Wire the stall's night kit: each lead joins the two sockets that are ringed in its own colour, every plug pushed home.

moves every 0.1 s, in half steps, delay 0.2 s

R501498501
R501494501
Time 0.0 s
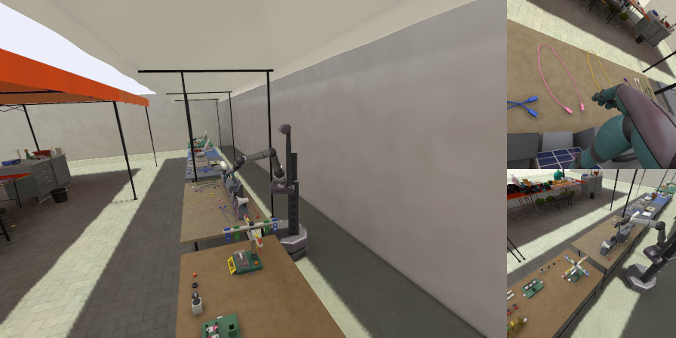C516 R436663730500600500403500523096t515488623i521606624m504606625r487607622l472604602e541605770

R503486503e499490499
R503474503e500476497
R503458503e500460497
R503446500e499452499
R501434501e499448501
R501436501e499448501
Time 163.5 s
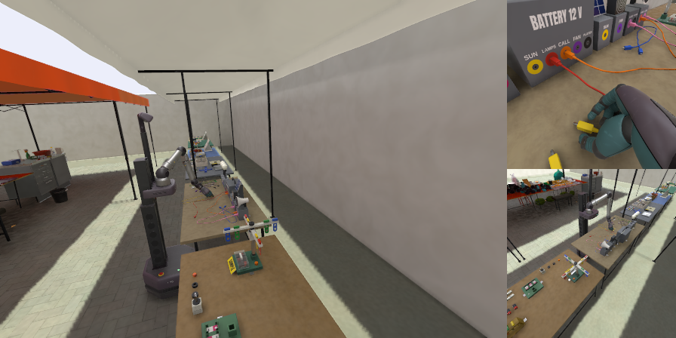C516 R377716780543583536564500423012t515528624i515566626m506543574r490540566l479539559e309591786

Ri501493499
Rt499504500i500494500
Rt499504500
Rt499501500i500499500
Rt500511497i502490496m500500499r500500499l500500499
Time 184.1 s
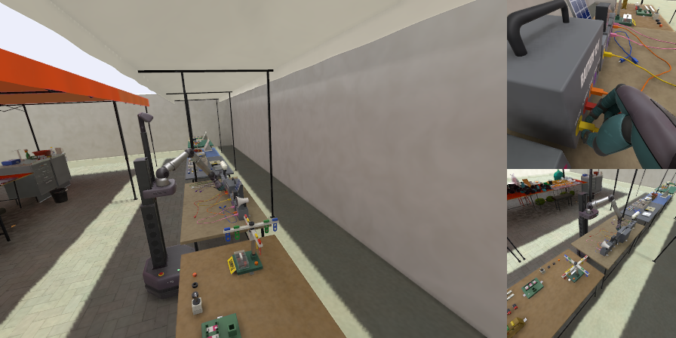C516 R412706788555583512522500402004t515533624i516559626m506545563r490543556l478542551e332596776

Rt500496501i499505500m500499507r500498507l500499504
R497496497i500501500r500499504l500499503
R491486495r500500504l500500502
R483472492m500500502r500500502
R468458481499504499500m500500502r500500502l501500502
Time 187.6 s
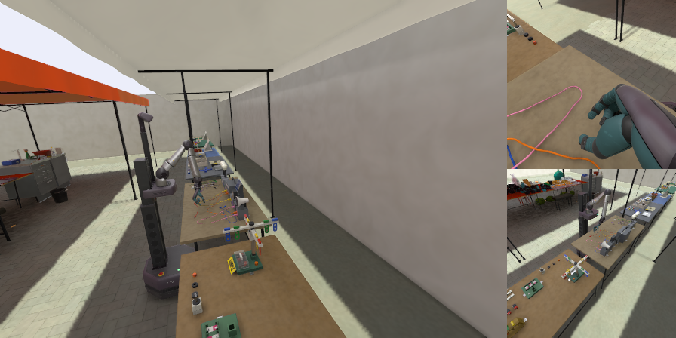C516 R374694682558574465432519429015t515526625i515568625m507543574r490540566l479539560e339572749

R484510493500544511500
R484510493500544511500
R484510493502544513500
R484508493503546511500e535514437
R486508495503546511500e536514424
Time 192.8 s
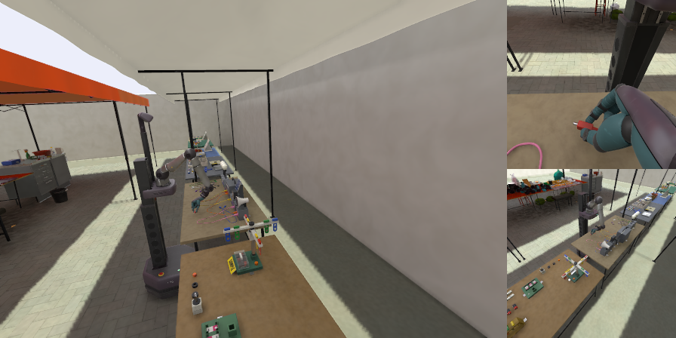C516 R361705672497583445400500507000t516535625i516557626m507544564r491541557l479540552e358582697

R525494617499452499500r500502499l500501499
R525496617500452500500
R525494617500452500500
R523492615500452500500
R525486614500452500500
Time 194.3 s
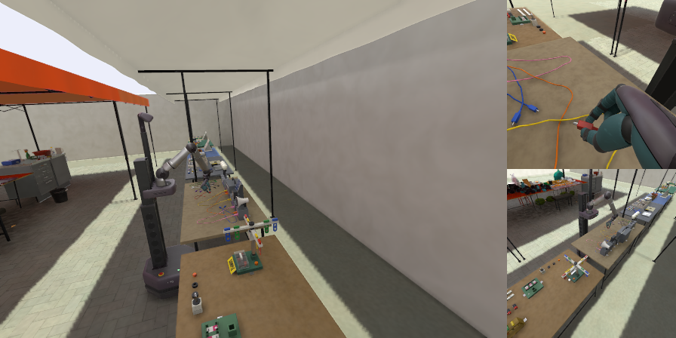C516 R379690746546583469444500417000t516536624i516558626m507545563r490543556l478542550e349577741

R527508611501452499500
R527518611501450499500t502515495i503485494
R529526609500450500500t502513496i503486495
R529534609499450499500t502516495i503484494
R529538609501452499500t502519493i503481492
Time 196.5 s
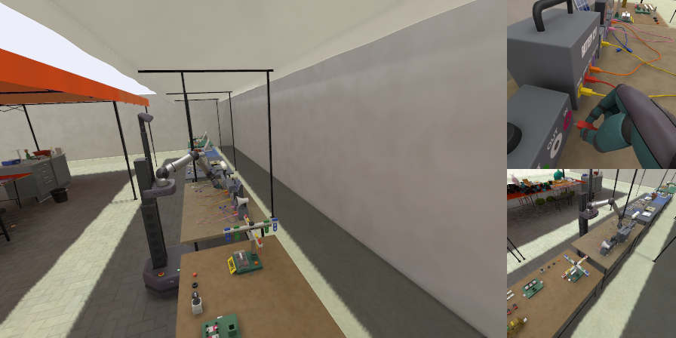C516 R401706805555583513523500403001t517536625i516558626m507546562r490543556l478542550e346601767

R510498501
R509498503
R507498501
R509498503t502515495i503485494
R511498502t502517494i503482493
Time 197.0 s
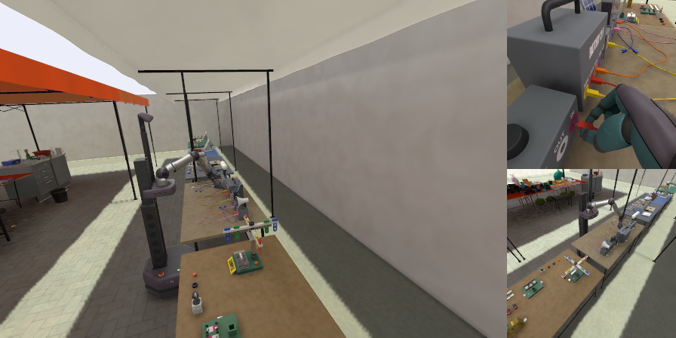C516 R404706805554583514525500403001t516536624i516558626m507546562r490543556l478542550e347602766

R511498502t503520492i504479491
R509498503t503523491i504477490
Rt504525490i505474488
Rt504527488i505472486
Ri505471485
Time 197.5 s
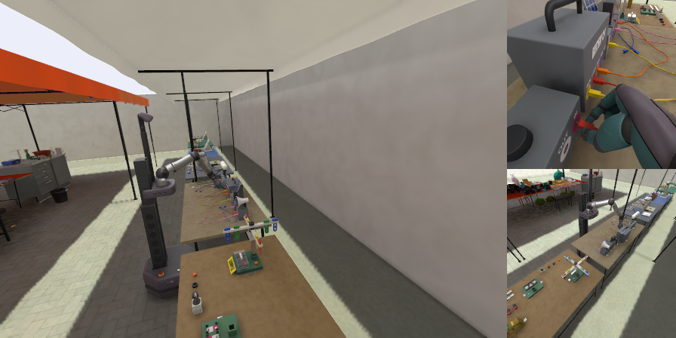C516 R406706805554583514525500403000t516537624i516558626m507546562r490543556l478542550e347603766

Ri505471486
Rt504528488i506470485
R506496500t504529487i506470484
R508496500
R511498502
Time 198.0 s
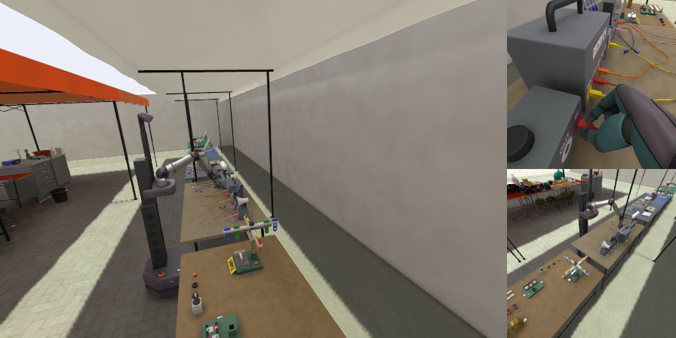C516 R406706806554583514525500403000t516537624i516558626m507546562r490543556l478542550e347603766

R513502504
R514502505
R516500507
hold
Rt504529486
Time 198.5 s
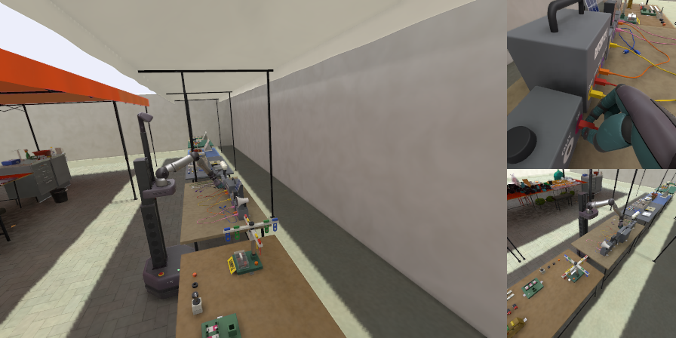C516 R407706806554583514525499403000t515537624i516558626m507546562r490543556l478542550e347604766

hold
R513500504
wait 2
R504500498
R496500493
R496500493
hold
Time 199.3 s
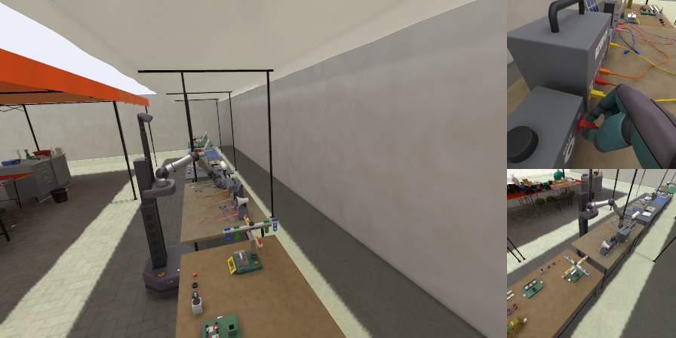C516 R407706806554583514525500403000t514538624i516559626m507546562r490543556l478542550e347604766

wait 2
Rt501515494i503484494
Rt499500500i499500500
Rt500498500i500502500
Rt500497500i499504500
Rt500490500i500510500m500500502r500499502l500499501
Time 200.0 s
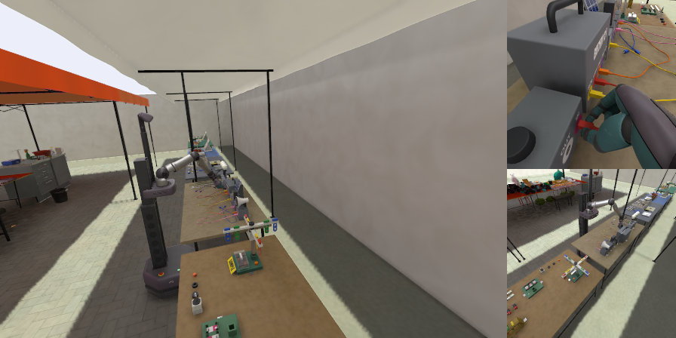C516 R406706805554583514525500403002t515536624i516559626m507546562r490543556l478542550e347603766

Rt499489500m500497504r500497503l501498505
Rt500492500i500505500m500499504r500498506l500499504
Rt500498500m500498508r500499504l501498504
Rm499500506l500499504
Rm499500506r500500502l501499504
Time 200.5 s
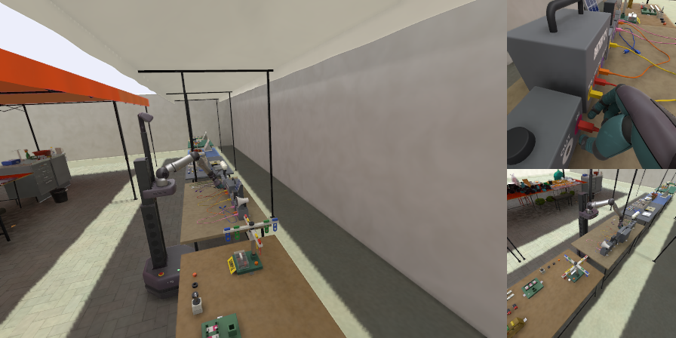C516 R406706805554583514525500403016t515525624i516569626m507544566r490540560l478540554e347603766

R494492497m500500502r500500502
R486480495m500500502r500500502
R472464495m500500502r500500502l500500501
R455452496r500500502
R434448506r500500502
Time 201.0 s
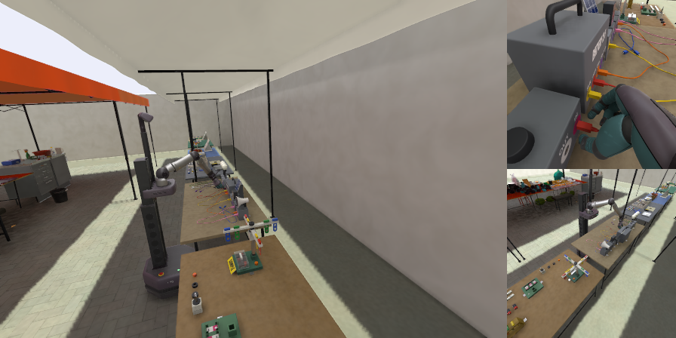C516 R405704805554583514526500403015t515526624i516569626m506543573r490540564l479539559e347602766

R410456520
R392464533
R384472542
R381476545
R380478546
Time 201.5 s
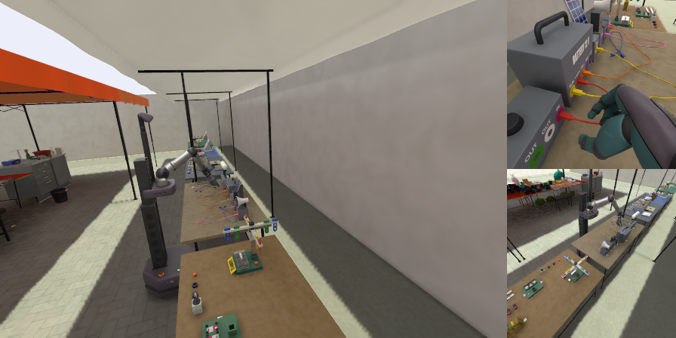C516 R388695809554583514526500403015t515526624i516569626m506543574r490540566l478539559e342592766

R378478545
R381478545
R387480542
R398482538
R415486532
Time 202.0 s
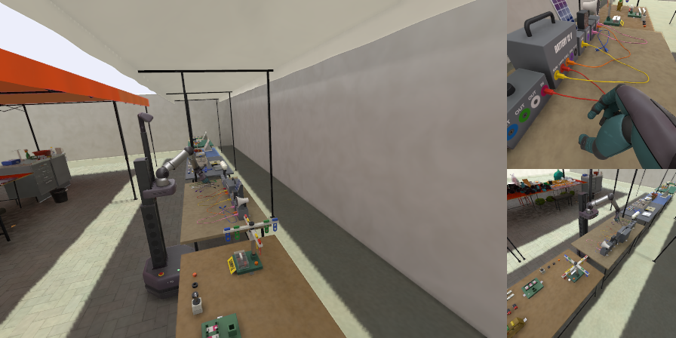C516 R363691819554583514526500403015t515526624i516569626m506543574r490540566l478539559e332590773

R433488525
R455492515
R475494506
hold
hold
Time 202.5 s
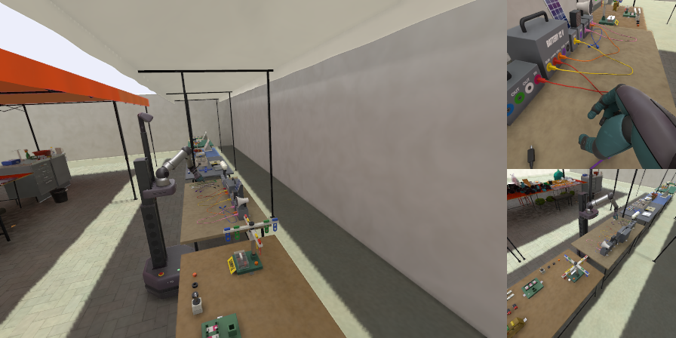C516 R348688825554583514525500403015t515526624i516569626m506543574r490540566l478539559e324590779

hold
hold
B502505500
B505515500
B509527500
R499502504500500500500 B513537500
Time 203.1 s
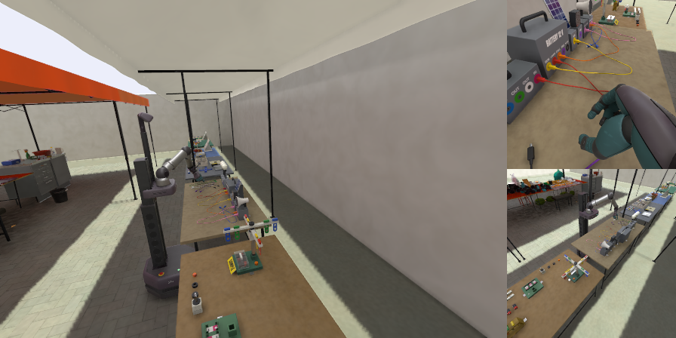C516 R347688826554583514526500403015t515526624i516569626m506543574r490540566l478539559e324590779

B516545501
B518552501
R500498497 B519557500
B520559500
B521559500
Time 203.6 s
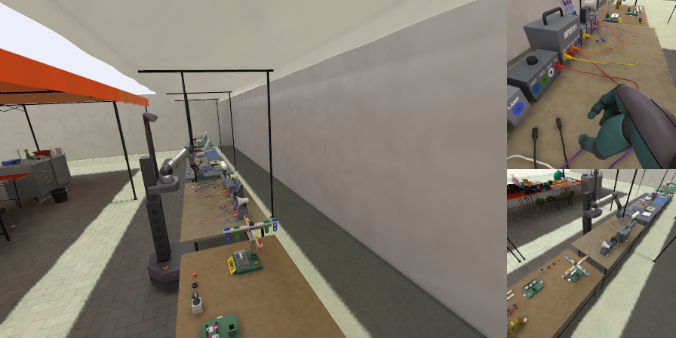C516 R347688851554583514526500403015t515526624i516569626m506543574r490540566l478539559e324591801

B521558501
B519555500
B517550500
B514542500
B511533501
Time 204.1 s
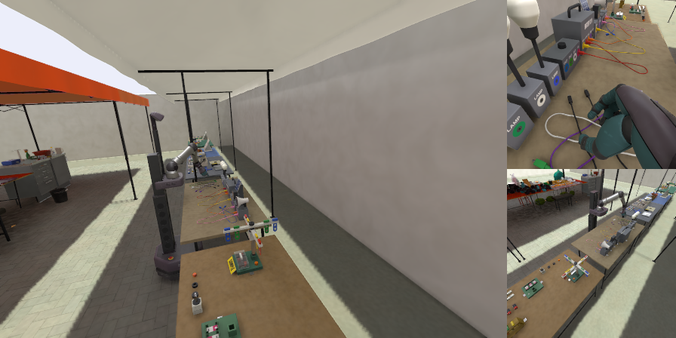C516 R349689883554583514526500403015t515526624i516569626m506543574r490540566l478539559e325590834

B508523501
B505512500
hold
hold
hold
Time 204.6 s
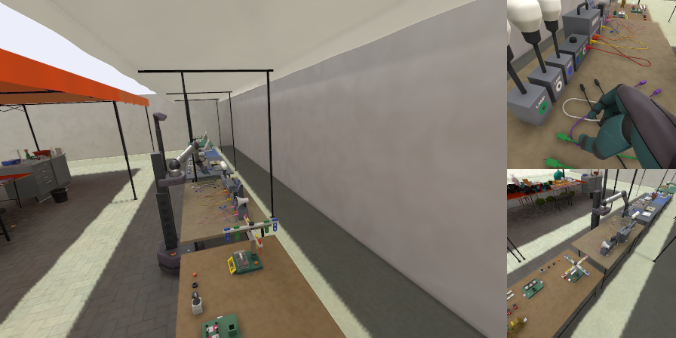C516 R349688898554583514526500403015t515526624i516569626m506543574r490540566l478539559e326590851

hold
hold
hold
hold
R503512500501502499500
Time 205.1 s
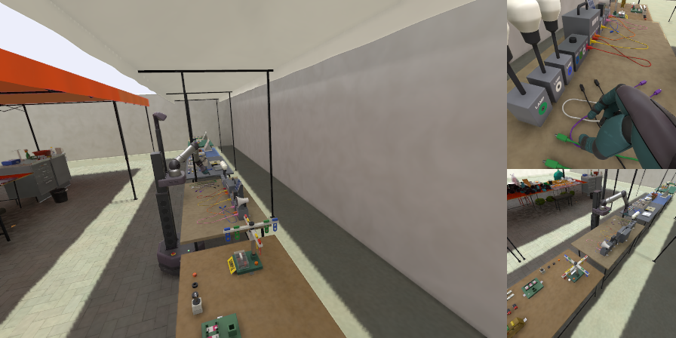C516 R349688897554583514526500403015t515526624i516569626m506543574r490540566l478539559e326591851

R507528504501504499500
R516550509501506496500
R520564514501508496500
R523572516503508494500
R523572513503508494500
R519562512501506496500
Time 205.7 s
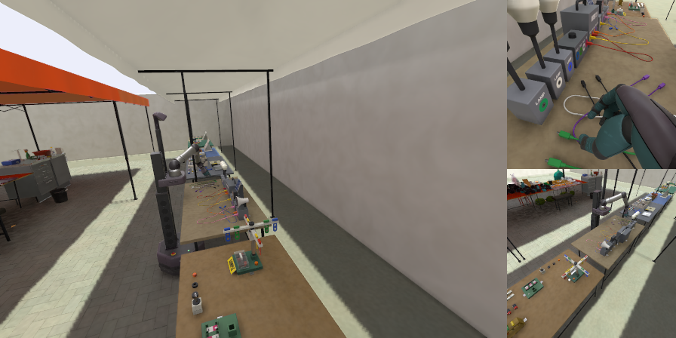C516 R351695899556582513523500403015t515526624i516569626m506543574r490540566l478539559e326597854

R514546508501506496500
R507526504
hold
hold
hold
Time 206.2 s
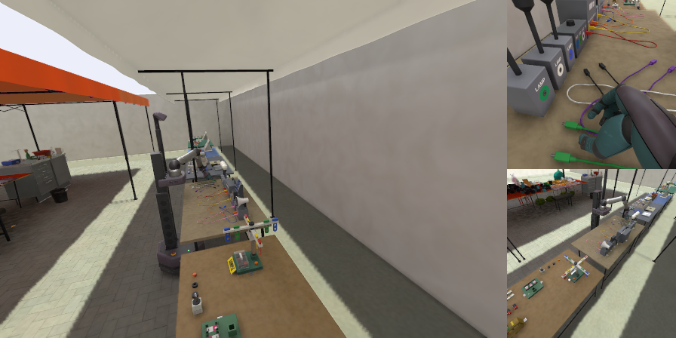C516 R355708902559580511518500402015t515526624i516569626m506543574r490540566l478539559e326610858

R510504495500496500500
R522510494500494500500
R535518492500492500500
R541524492500492500500
R537528493
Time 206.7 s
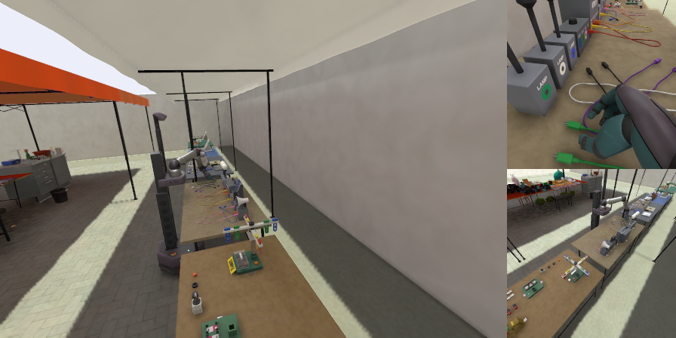C516 R358709901559580512520500402015t515526624i516569626m506543574r490540566l478539559e326610858

R530528495500496500500
R518524498
R511520497500498500500
R504512498
hold
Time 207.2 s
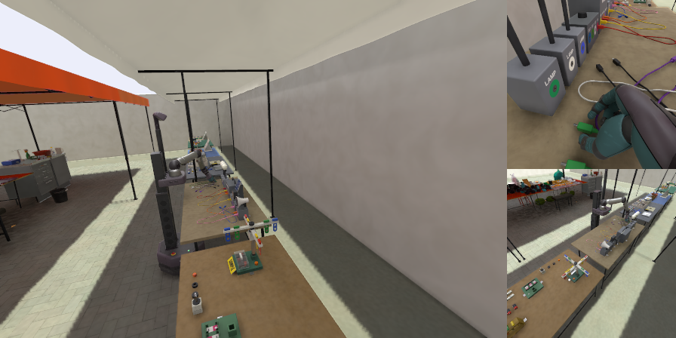C516 R364715901558580514523500403015t515526624i516569626m506543574r490540566l478539559e329614858

Ri499499500
Rt499500500
hold
Ri499499499
Rt499504500i500493499
Ri500494500
Rt499504500
Rt499505500i500495500
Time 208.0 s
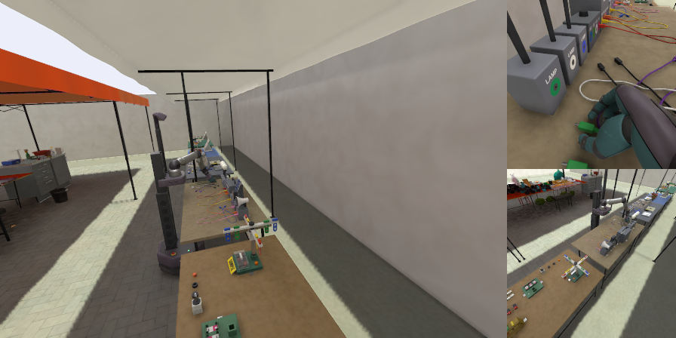C516 R365716901559580514524500403014t516526624i515567625m506543574r490540566l478539559e329615858

Ri501494500
Rt499504500i501494500
Rt499505500i501494500
Rt499505500i501494500
Rt499502499i500497499
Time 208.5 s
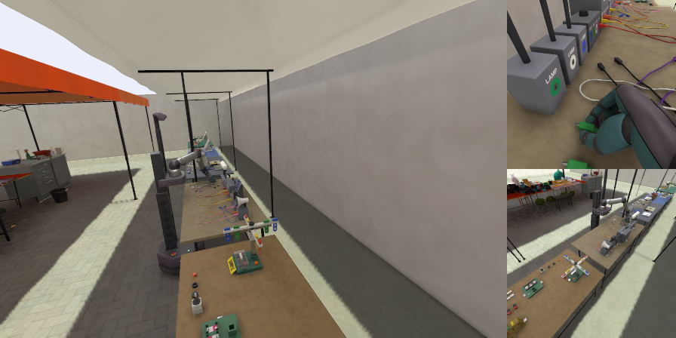C516 R365716901559580514524500403004t516531625i516558626m506543574r490540566l478539559e329615858

Rt500512496i502488495m500500498r500500499l500500499
Rt501523491i504479490m500500497r500500497l501500497
Rt502530487i505474486m500500497
Rm500500497r500500497l501501497
Ri505474487m500500497r500500497l501501497
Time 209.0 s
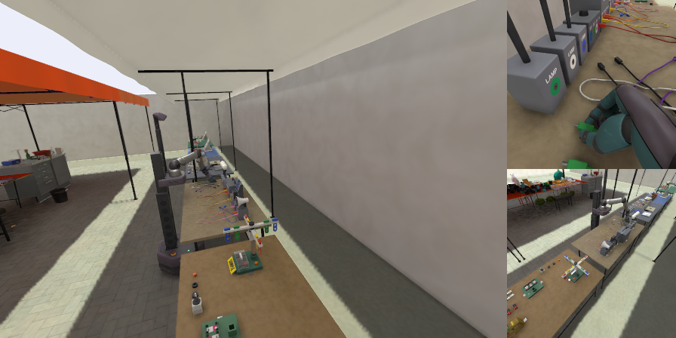C516 R365716901559580514524500403001t517533625i516555625m506543573r490540565l479539558e329615858

R497492497t501528488m500500497
R496476496m500500497r500500497l500500498
R491452495t501524490i504476488m500500497l500500498
R488428489t501516495i503483494m500500497r500501497l500500498
R493420469t501512496i502487495m500500497l500501498
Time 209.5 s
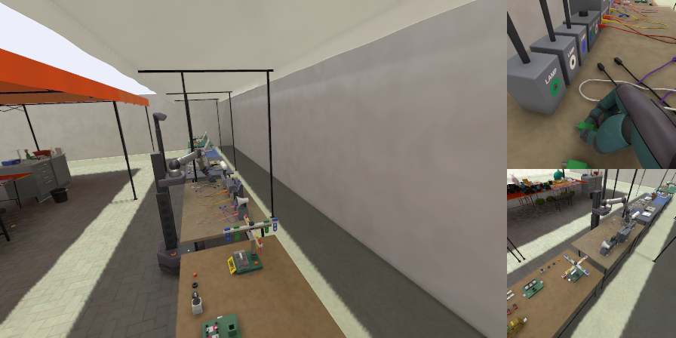C516 R365715901558580514524500403000t516535624i517556625m506543568r490540560l479540554e329615858

R507426435500498500500m500500497
R521448402m500501498r499501498
R533472380500496500500t503513496m500501498l500501499
R539490372500496500500e532434442
R540498367500496500500m500501499r500502499
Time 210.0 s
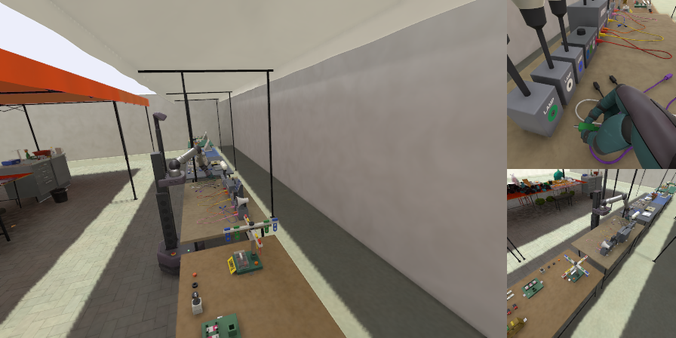C516 R365701892558580515524500403001t515534624i517556626m506544564r490541557l479541552e333598851

R541500366i501487495
R541500366499496501500
R541500366
R540500367499496501500
R540502367500496500500
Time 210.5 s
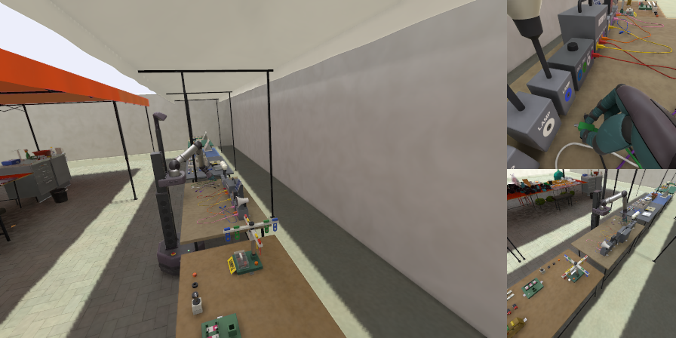C516 R374700865558580517527500404002t516534624i516556625m506545562r490543556l478542551e340586838

R541500369
R541502371500496500500
R544504377
R548510400500498500500
R555518430500498500500
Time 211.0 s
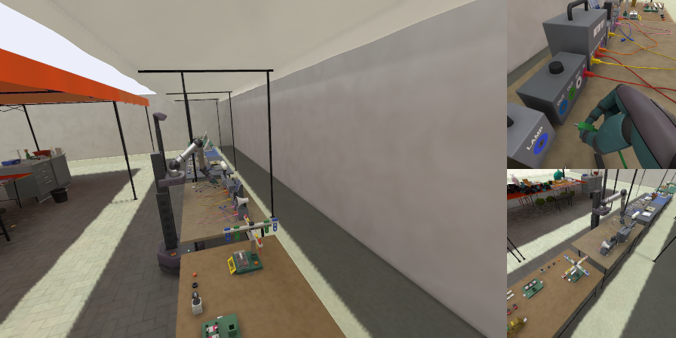C516 R384701837557580518530500405002t517534624i516556625m506545562r490543556l478542551e345579826

R551524463
R545524487
R531518499
hold
R506502500
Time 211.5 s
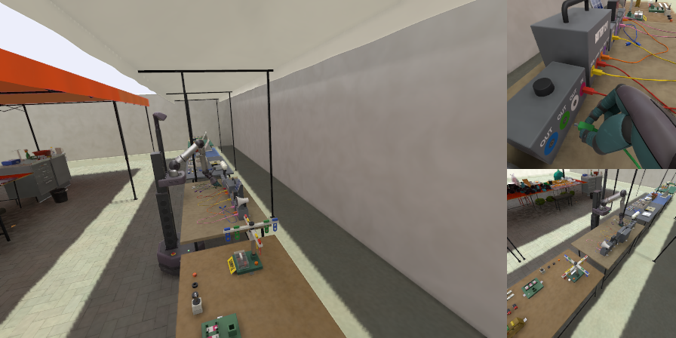C516 R394705823557580519532500405002t517534624i516556625m506545562r490543556l478542551e350580819

hold
hold
hold
R503500500500504500500
R506500500500508500500
R509500503
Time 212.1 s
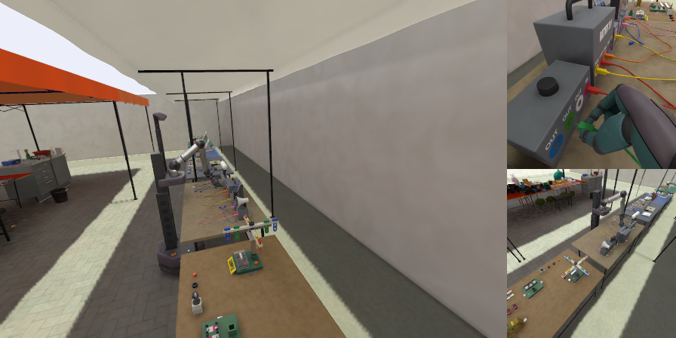C516 R397706824557580519532500405002t517534624i516556625m506545562r490543556l478542551e351582820

R510498501
R510498501
R508498500
R507498501
R509498503t499513496
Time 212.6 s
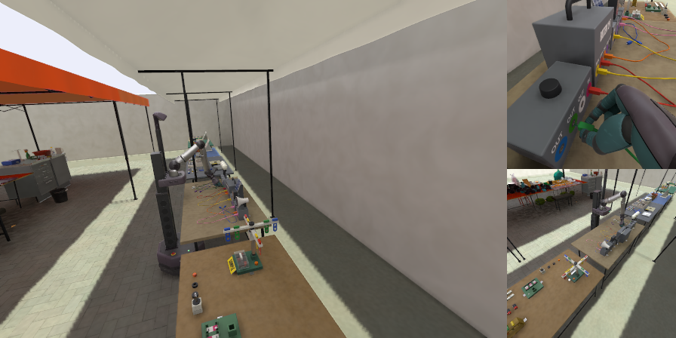C516 R399706825557580517528500404002t517534624i516556625m506545562r490543556l478542551e352582820

R510498504
R511498505t501516495i503484494
Rt503518494i504481492
Rt504521492i504478490
Rt506522492i501474488
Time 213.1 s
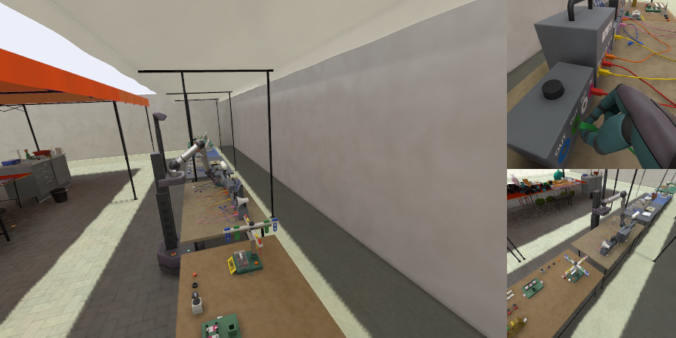C516 R400706825557580517528500404001t514534624i516556626m506545562r490543556l478542551e352582819

Rt508522491i497472485
Rt510524490
Rt511525489
R501500501t510528487i506470484
R504500504
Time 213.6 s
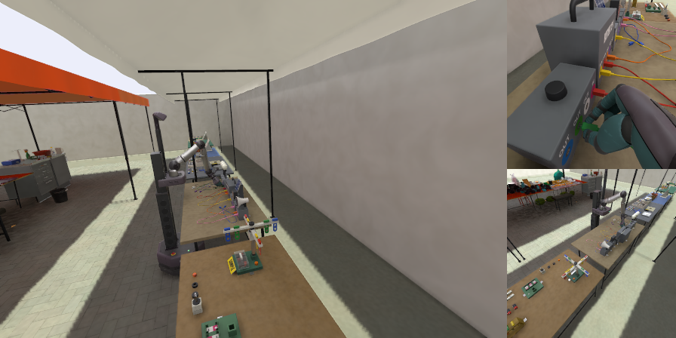C516 R401706825557580517528500404000t512536624i516556626m506545562r490543556l478542551e352583819

R507500507
R512502508
R513504510
R516502509
R517500511
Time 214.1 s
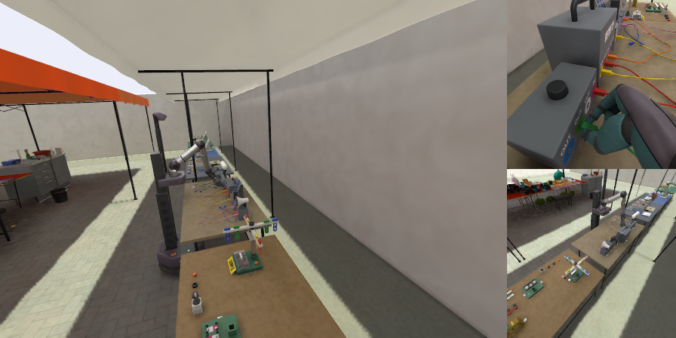C516 R401706826557580517528500404000t514536624i516557626m506545562r490543556l478542551e352583820

hold
Rt510527488
hold
hold
R503502500
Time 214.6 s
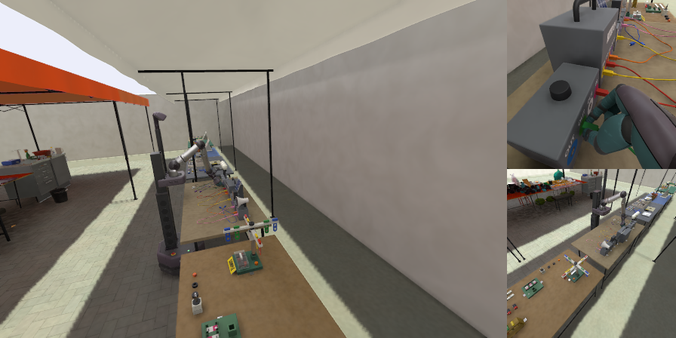C516 R402706826557580516528500404000t513537623i516557626m506545562r490543556l478542551e352583819

R497502494
R496502493
hold
hold
hold
Rt505515495i503483493
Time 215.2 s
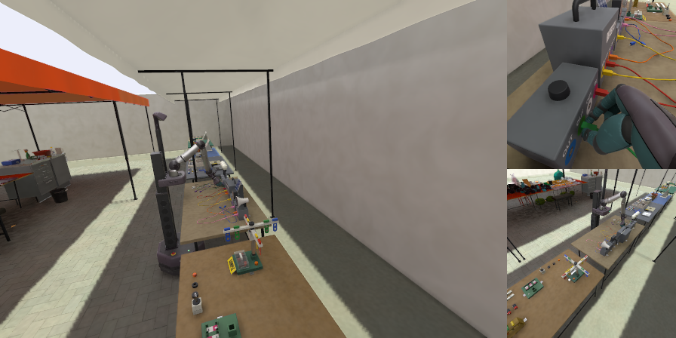C516 R402706826557580517529500404000t515536624i516557626m506545562r490543556l478542551e352583819

Rt499500500i500500501
Rt500498500i500502500
Rt500496500i499504500
Rt501491500i499511499m500500502r500499502l500499501
Rt501490500i499511499m500497504r500496504l501497503
Rt500495500i499507499m500499505r500499505l501498505
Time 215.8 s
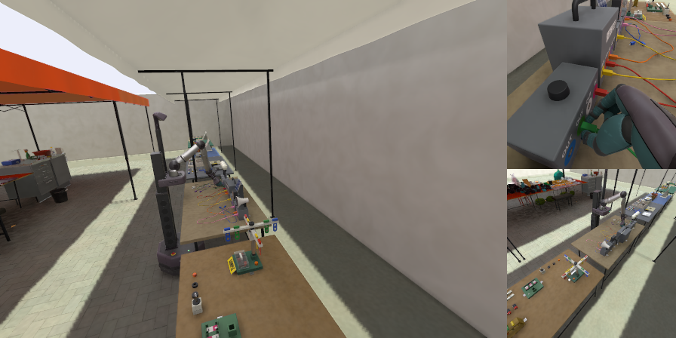C516 R402706825557580517529500404006t514532624i516560626m506545562r490543556l478542551e352583819

Rm500499508r500499503
R494490497i500499500r500501505l500500502
R486478495m500500505l500500503
R472464501500498500500
R457454514500494500500m500500502r500500502l500500503
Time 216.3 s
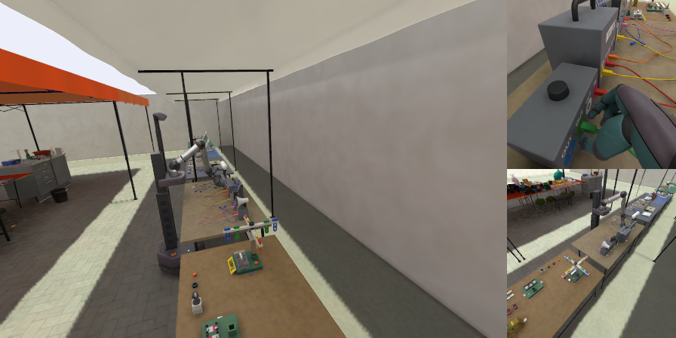C516 R402706825557580517528500404016t515525624i515569625m506543572r490541562l479539556e352583819

R446456543500488500500
R440470575500482500500r500499501
R438488601499476501500r500499501
R438498615499474501500
R440502619499472501500
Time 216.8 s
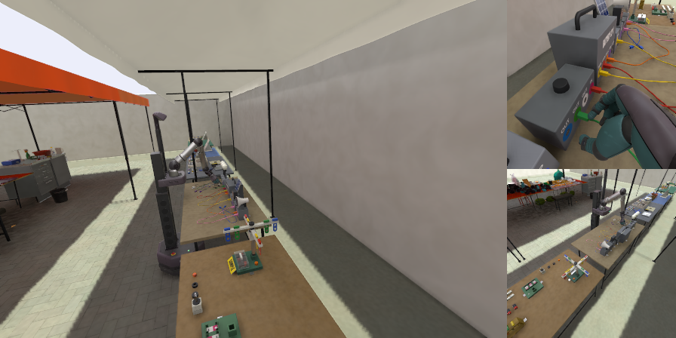C516 R392698834556580521536500407015t515525624i515568625m506543574r490541565l478539559e346575820

R440502619500474503500
R440502619500472503500
R440502619500472503500
R441502621499472501500
R440500622500472500500
